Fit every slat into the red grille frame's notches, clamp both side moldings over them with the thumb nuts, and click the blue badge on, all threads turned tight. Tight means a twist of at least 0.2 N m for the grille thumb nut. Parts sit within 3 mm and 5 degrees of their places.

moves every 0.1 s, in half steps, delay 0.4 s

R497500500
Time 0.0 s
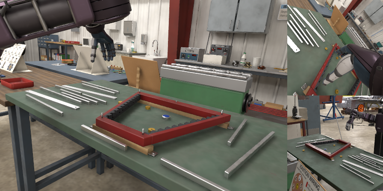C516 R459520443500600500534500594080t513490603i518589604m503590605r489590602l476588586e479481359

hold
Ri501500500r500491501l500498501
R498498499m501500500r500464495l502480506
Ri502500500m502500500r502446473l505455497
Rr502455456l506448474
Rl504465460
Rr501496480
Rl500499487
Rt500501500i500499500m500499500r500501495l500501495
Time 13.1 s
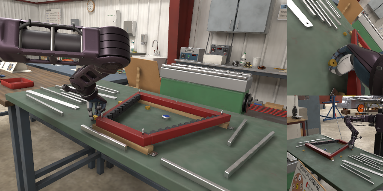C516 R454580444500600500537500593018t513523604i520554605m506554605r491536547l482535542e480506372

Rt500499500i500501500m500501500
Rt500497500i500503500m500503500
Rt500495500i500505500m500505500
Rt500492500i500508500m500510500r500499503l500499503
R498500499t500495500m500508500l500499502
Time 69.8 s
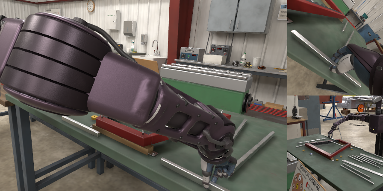C516 R544579351500600500564500577013t513526604i520552605m505552605r491534555l482533550e478508302

Rt500505499i499495499m499498499
Rt501511497i499492498m499496497r500500498l501500498
Rt501515495m500494496
Ri499493497m500494497r500500498
Rt501514495i498492497r500500498l501500498
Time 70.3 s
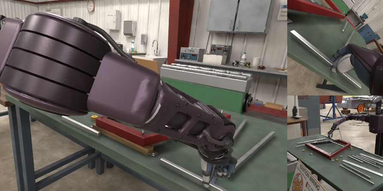C516 R544578351500600500564500577010t513526604i520550605m506549606r491534555l482533550e478508302

R499494502m500494498r500500498
R499486502r500500498l500500498
R499472502r500500498l500500498
R496450502
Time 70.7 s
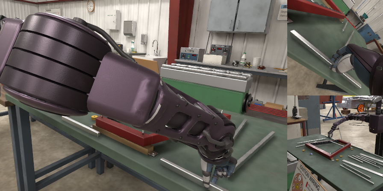C516 R544579351500600500564500577007t513528604i521548605m505548604r491534553l483533548e478508302

R495422504m499493497r500500498l500500498
R491410516
R483410539
R471430565r500501498l500501499
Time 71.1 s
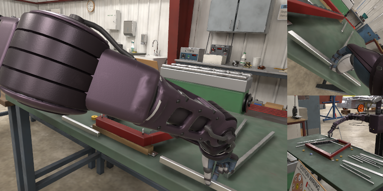C516 R544575351500600500564500577007t512528604i520548605m506549605r492534551l482533546e478507301

R463458589
R459482601e522482532
R457494604500498500500e527480541
R456498606e528478547
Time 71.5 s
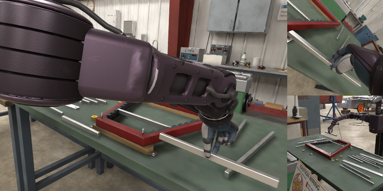C516 R542558356500600500564499577007t512528604i520548605m505548605r492534549l482533544e475504298

R455500603500498500500
R456496606502498501500
R454498604
R455498603500498500500
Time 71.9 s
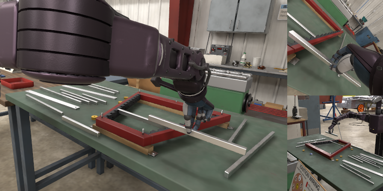C516 R534555376500600500563500578007t512528604i520548605m505548605r492535548l482534543e479501304

R455498603e526482579
R455498603500498500500e522484584
R455498603e517484585
R457498600501498498500
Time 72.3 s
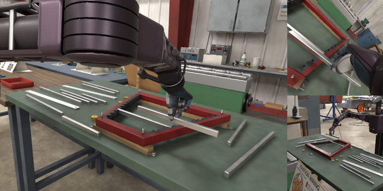C516 R526555397500600500562500578007t512528604i520548605m505548605r492535548l482534543e486497316

R460500596501498498500
R463508584
R470518567
R480528540
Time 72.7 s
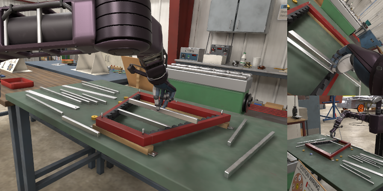C516 R517555418500600499561501579007t512528604i520548605m505548605r492535548l482534543e490494334

R490534518
R495528504
hold
hold
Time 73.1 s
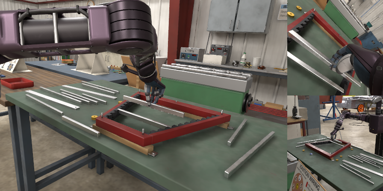C516 R511558434500600500561500579007t512528604i520548605m505548605r492535548l482534543e491495350

hold
hold
hold
R498496499
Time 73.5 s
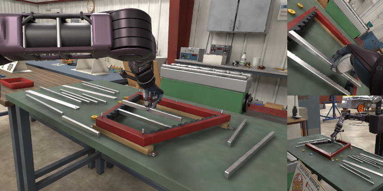C516 R510563435500600500561500579007t512528604i520548605m505548605r492535548l482534543e492498352

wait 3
R496506502500502500500e499498504
R496516502500504497500e500504507
R494518501e500508510
R494516498
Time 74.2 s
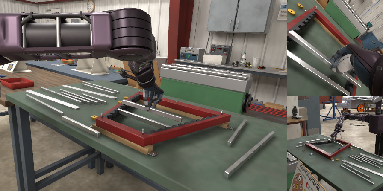C516 R510563435500600500561500579007t512528604i520548605m505548605r492535548l482534543e492498352

R493510495
R493504493
R490500493
R490498493
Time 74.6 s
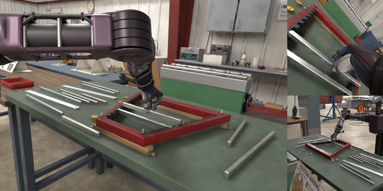C516 R510566435501600500562499578007t512528604i520548605m505548605r492535548l482534543e492499353

R490498498
R489496502
R487498505
R487500505
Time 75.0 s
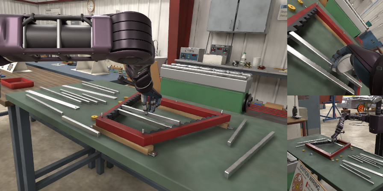C516 R509567434501600500562499578007t512528604i520548605m505548605r492535548l482534543e492499352

R493502507
R498504506
R500506507
R501504506
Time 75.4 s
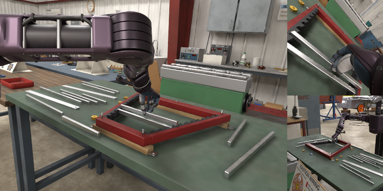C516 R507567434501600500562499578007t513528604i520548605m505548605r492535548l482534543e492500352

R501504506
R499504504
R498508499
R496510495t503513496i498491497r500501499l500501500
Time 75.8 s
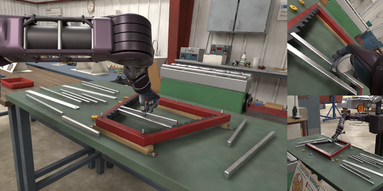C516 R507568435501600500562499578007t512528604i520548605m505548605r492535548l482534543e492500354

hold
hold
hold
Rt502510497i499493498m500495498
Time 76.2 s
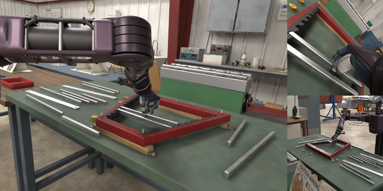C516 R508570436501600500562500578007t512528604i520548605m505548605r492535548l482534543e492501354

Rt501503499i500498499m500498499
Rt500499500i500501500m500501500
Rt500497500i500503500m500503500
Rt500497500
R497500500
Rt500501500
R497498500i500501500m500501500r500500501
R497492500t500501500i500502500r500498502l500499503
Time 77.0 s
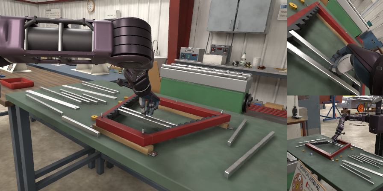C516 R508570435501600500562499578011t512527604i520550606m505550606r492536547l482535543e492502354

R497480500m500501500r500498505
R497466500m500501500r500499504l501498503
R498448499499500502500r500500503l501498503e497464493
R498436499r500500502
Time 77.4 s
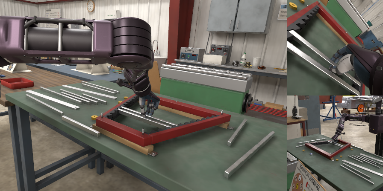C516 R507570435501600500562499578013t513526604i520551606m505552605r492536547l482535543e492502354

R497440500l500500501
R497456500502500501500r500500502l500500501
R497476500
Rr500500502l500500501
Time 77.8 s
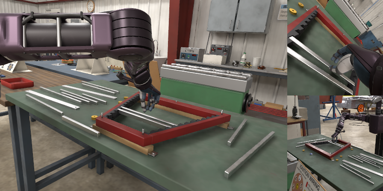C516 R508562435501600500562500578014t513526604i520553606m505553605r492534552l482532547e492498353

hold
Rl500501501
Rr500500501
B502501502
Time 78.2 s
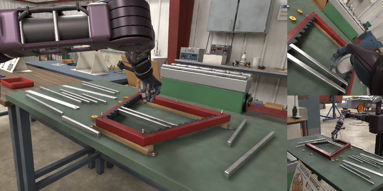C516 R507555435500600500562500578014t513526604i520553606m505553605r492534554l482532549e491493351

B509505510
B519511520
B529517531
B538522541
B546527549
B551531555
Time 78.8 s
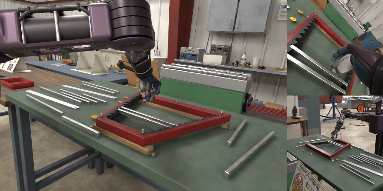C516 R507554437500600501561499579014t513526604i520553606m505553605r492534555l482533550e492493354

B555534560
B557536563
B557536563
B557536563
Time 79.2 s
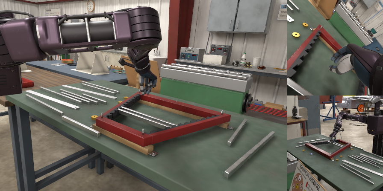C516 R504555468500600500552500585014t513526604i520553606m505553605r492534555l482533550e498493383

B555534560
B550530554
B544526548
B536521539
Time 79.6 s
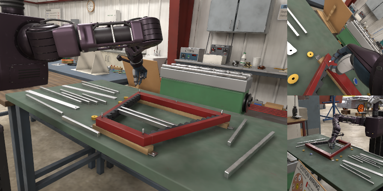C516 R493555516500600500536500593014t513526604i520553606m505553605r492534555l482533550e502493431

B526515529
B517510518
B508504508
hold
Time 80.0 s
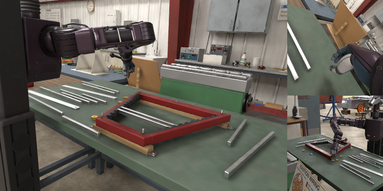C516 R475555557500600500520500598014t513526604i520553606m505553605r492534555l482533550e498493474

hold
hold
hold
hold
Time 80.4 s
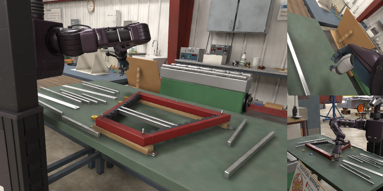C516 R467555572500600500515500599014t513526604i520553606m505553605r492534555l482533550e495493490

hold
hold
R484498501500506500500t500496501i500504500m500504500
R467498506500512500500
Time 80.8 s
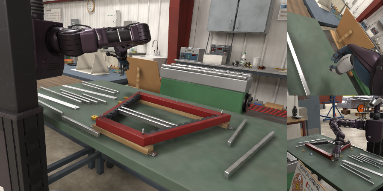C516 R467555571500600500515500599014t513526604i520553606m505553605r492534555l482533550e495493490

R442500510500520500500i500503499
R422500514500528500500m500501500
R407498518501534498500e439492567
R400498518501538498500e424492574
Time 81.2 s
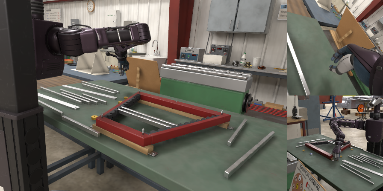C516 R466555571500600500516500599015t512525604i520554606m505554605r492534555l482533550e494493491

R400502518500538500500e414486571
R406510515500536500500e401472565
R422522514500530500500e406478554
R442532510501522498500e428502540
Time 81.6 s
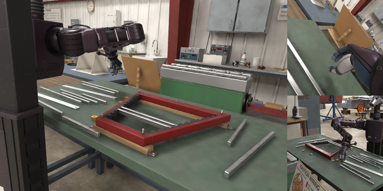C516 R452555574499600500534500594022t512522605i520556605m505557605r492534555l482533550e486492501

R465546505500512500500e456526528
R484556501500506500500
R496552499
R498542499
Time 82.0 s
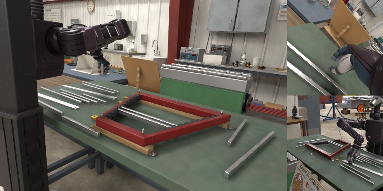C516 R434557578500600500556500583022t512522605i520557605m505557605r492534555l482533550e467488514

R498522499
hold
hold
hold
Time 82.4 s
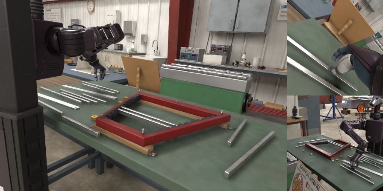C516 R429568579500600500561500579022t512522605i520557605m505557605r492534555l482533550e461495518

R500508497
R498518499
R498526499
R498528499
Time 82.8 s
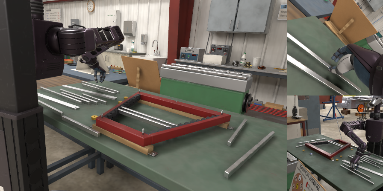C516 R429571579500600500561500579022t512522605i520557605m505557605r492534556l482533550e461497519

R498528499
R497522498
R497512498
hold
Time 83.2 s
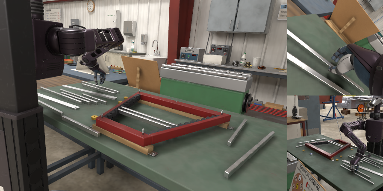C516 R429574579500600500561500579022t512522605i520557605m505557605r492534555l482533550e461499519

hold
hold
Rt500507500i500496501m500495500
hold
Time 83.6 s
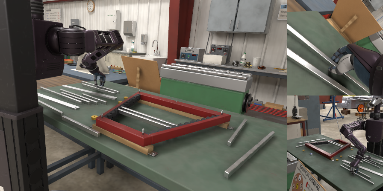C516 R429579578500600500561500579022t512522605i520557605m505557605r492534556l482533550e460502520

Rt500507499i500495500m500494500
Rt500507499i500493499m500494499
Rt500506500i500493500m500499500
Rt500501499i500499499m500499499
Rt501507497i499497498m500496498r500500499
R498500499t502513495i499495497m500493497r500500497l501500498
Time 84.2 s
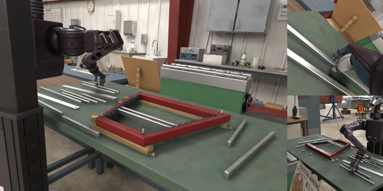C516 R429579578500600500561500579012t512528605i520553606m505552606r492534555l482533550e460502520

Rt502515494i499493497m500492497
Ri499493498
Rm499493497r500500498l500500498
R498496499r500500498
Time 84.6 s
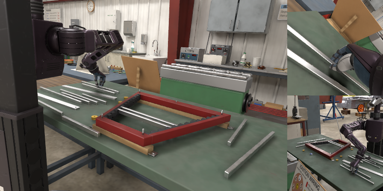C516 R429578578500600500561500579009t513529605i520551605m505551605r492534555l482533550e460502520

R498488499r500500498l500500498e497486500
R498476499
R497456498r500500498l501501498
R498436499
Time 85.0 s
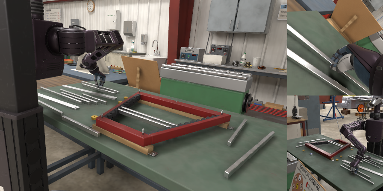C516 R429579578500600500561500579007t513531604i520550605m506550605r492534553l483533548e460503520

R498420499
R498416499r499501498l500500498e505448489
R498426499e502452490
R497444498
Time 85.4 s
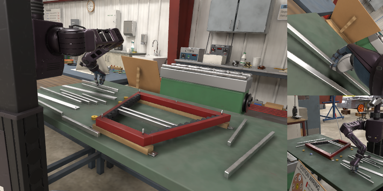C516 R429574578500600500561500579007t513531604i520551605m505550605r492534550l482533546e460499519

R498468499
R497486500t501513495i498492497r500501499l500501500
hold
hold
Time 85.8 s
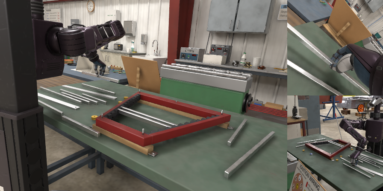C516 R430559578500600500561500579007t513531604i520551605m505550605r492534548l482534543e462489517

hold
hold
hold
B498497500
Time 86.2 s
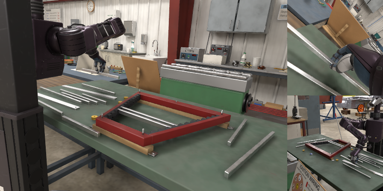C516 R429555579500600500561500579007t513531604i520551605m505550605r491535547l482534543e462487516

B495491500
B492484500
B489477500
R503496495 B486471500
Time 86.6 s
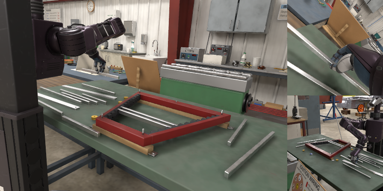C516 R429555578500600500561500579007t513530604i519550605m505550605r492535547l482535543e462487516

B482464500
B480459500
B477454500
B475449500
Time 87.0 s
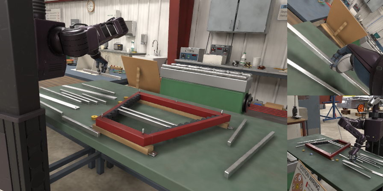C516 R435555572500600500561500579007t513530604i519550605m505550605r492535547l482535543e467487511

B473445500
B471441500
B469439499
B468436499
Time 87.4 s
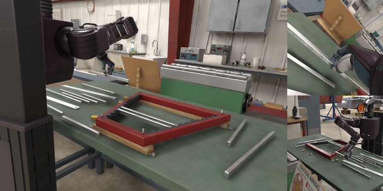C516 R448555558500600500561500579007t513530604i519550605m505550605r492535547l482535543e479487497

B467434500
B467434500
Rt500514495r500501500 B467433500
B467433500
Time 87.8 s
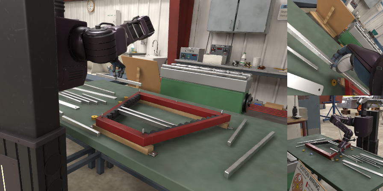C516 R467555537500600500561500579007t513530604i519550605m505550605r492535547l482535543e497487477

B468435500
B468437499
B469439500
B471442500
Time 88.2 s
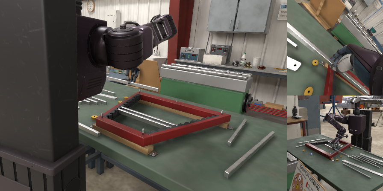C516 R488555513500600500561500579007t512530604i519550605m505550605r492536547l482535543e518487454

B473445500
B475449499
B478455500
B481461500
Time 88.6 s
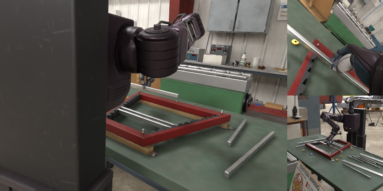C516 R508555491500600500561500579007t512530604i519550605m505550605r492536547l482535543e538487432

B483466500
B486473500
B489479500
B493485500
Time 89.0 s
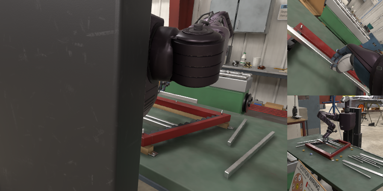C516 R524555474500600500561500579007t512530604i519550605m505550605r492536547l482535543e554487414

B496492500
hold
hold
hold
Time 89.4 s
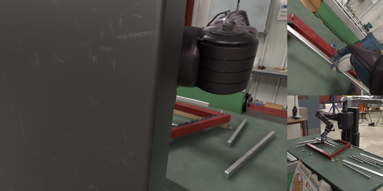C516 R531555465500600500561500579007t512530604i519550605m505550605r492536547l482535543e563487404

hold
hold
R502510501500498500500
R504524505
